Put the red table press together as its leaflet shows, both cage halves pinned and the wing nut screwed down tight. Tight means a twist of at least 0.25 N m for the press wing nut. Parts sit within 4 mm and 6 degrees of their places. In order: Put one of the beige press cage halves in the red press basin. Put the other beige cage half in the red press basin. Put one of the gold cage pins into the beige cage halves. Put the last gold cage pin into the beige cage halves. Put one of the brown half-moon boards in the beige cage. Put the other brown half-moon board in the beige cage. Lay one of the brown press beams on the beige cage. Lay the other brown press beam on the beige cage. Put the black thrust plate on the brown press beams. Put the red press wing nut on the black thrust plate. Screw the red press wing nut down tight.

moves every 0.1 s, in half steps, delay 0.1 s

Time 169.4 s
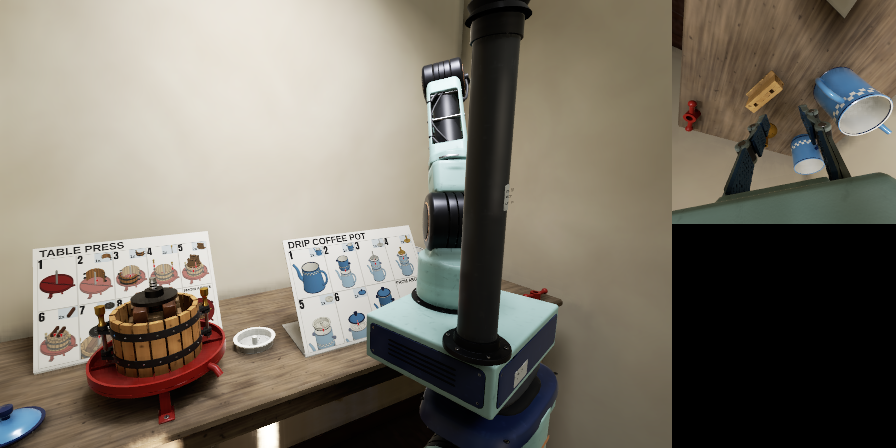C511 R600583541509596526406500534054e561463460

R613532446492536505500
R584524457492528505500
R540512480496514502500
R507502497
hold
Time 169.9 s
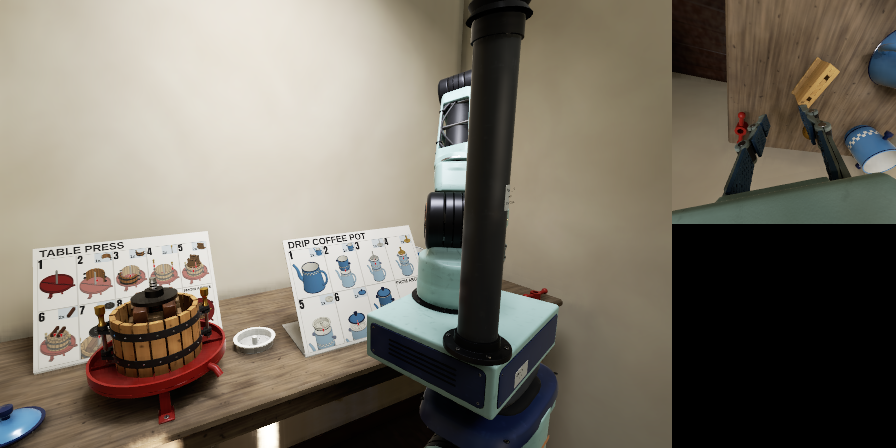C511 R624590530510598518417498556054e571468464

hold
R548514477495520504500
R594528458489538510500
R614536465487544513500
R614534484487544513500
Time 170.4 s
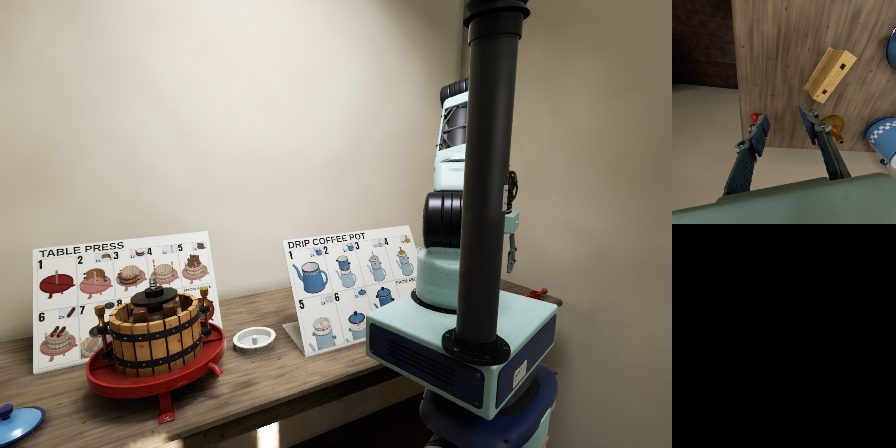C511 R634592525510599513426499568054e576472466

R607530508488538512500
R594526521489530510500
R568520522494520506500
R544512517498512503500
R522504511
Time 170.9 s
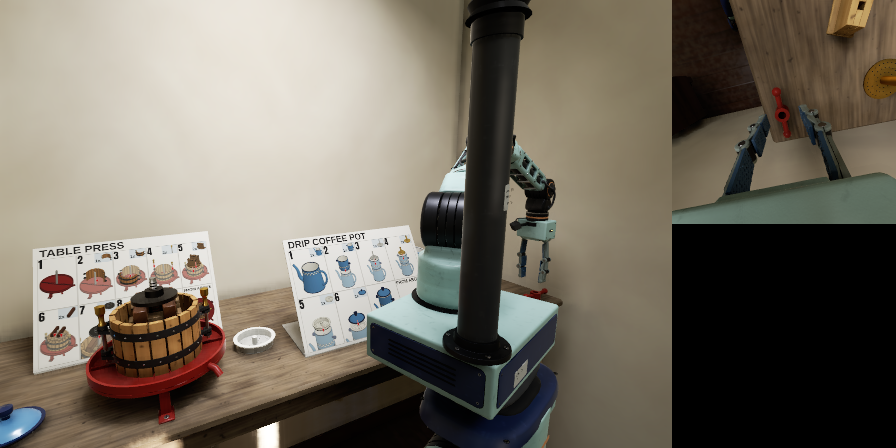C511 R660600526500600500451500587054e596498475

R507500504501502498500
hold
hold
hold
R501516498
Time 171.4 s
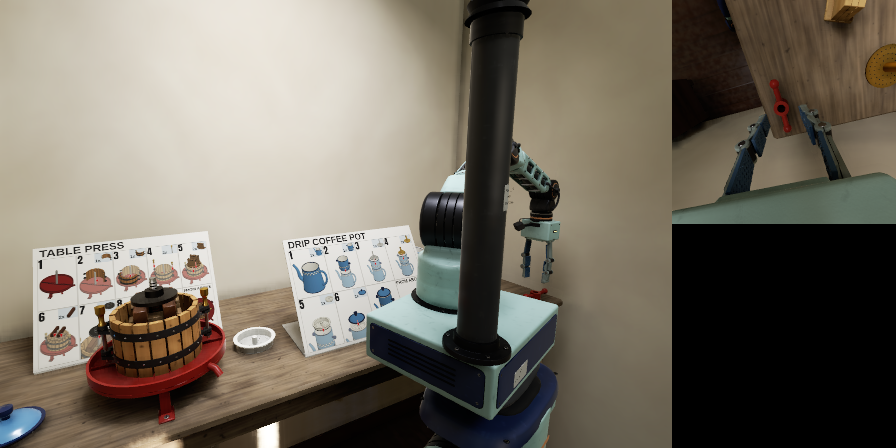C511 R663601527500600500454500589054e598502475

R503534495501500498500
R504548493501502498500
R503554495
R502550497
R500540500
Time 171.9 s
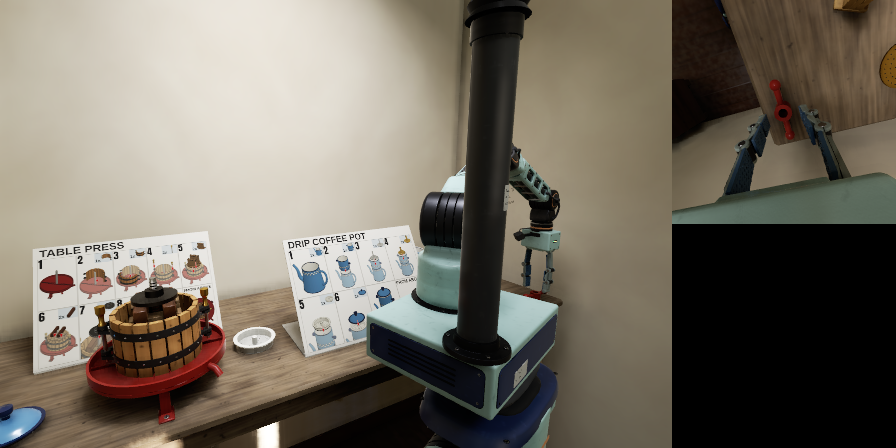C511 R663610526501600500455500589054e600506476

R500526500503500499500
R500516500
R500506500
hold
hold
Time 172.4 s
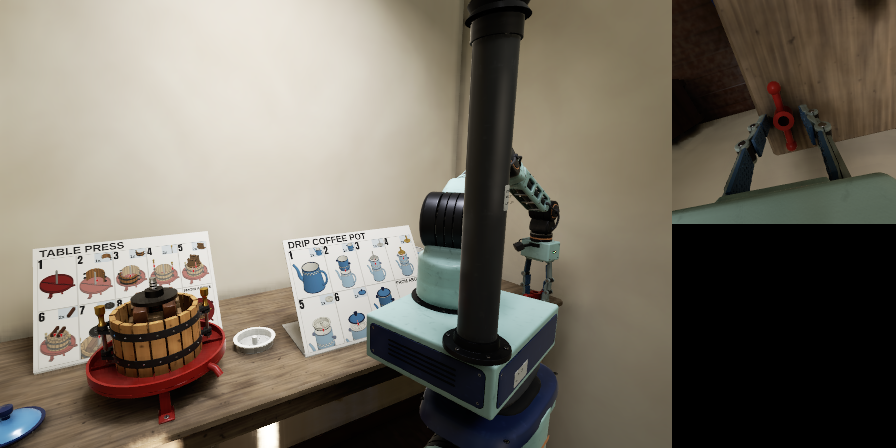C511 R663617526501600501455499589054e600509476

R500500500500500500460
R500500500500500500460
R500500500500500500460
R500500500500500500460
R500500500500500500466
